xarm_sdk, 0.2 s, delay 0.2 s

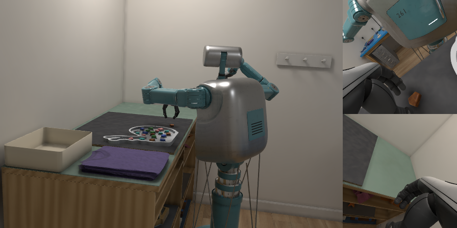R 370 -441 1080, 0 0 -100, 100 0 0, 38, tips 15 20 124, 24 73 125, 7 73 125. L 471 -29 927, -1 0 -100, 80 60 0, 36, tips 15 -22 124, 24 -72 125, 6 -72 125. Base. Camera -932 1647 1406, 63 -75 -21, -76 -65 5
right.set_servo_cartesian([369.9, -441.2, 1080.2, -179.9, -0.1, 90.2])
right.set_gripper_position(334)
right.move_thumb(15.1, 20.3, 124.2)
right.move_index(23.9, 72.8, 124.8)
right.move_middle(6.7, 73.3, 124.9)
left.set_servo_cartesian([471.2, -28.8, 926.8, -179.8, -0.3, 126.9])
left.set_gripper_position(315)
left.move_thumb(15.1, -21.5, 124.2)
left.move_index(24.2, -72.1, 125.2)
left.move_middle(6.5, -72.1, 125.3)
base.move(0.0, 0.0, 0.0)

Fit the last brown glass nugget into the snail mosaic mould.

right.set_servo_cartesian([369.7, -440.6, 1080.3, -179.9, -0.2, 90.2])
right.set_gripper_position(333)
right.move_thumb(14.9, 20.7, 124.3)
left.set_servo_cartesian([475.8, -42.2, 923.8, -179.9, 0.4, 127.8])
left.set_gripper_position(310)
left.move_index(24.2, -72.2, 125.2)
left.move_middle(6.8, -71.7, 125.2)
base.move(0.1, -0.1, 0.0)
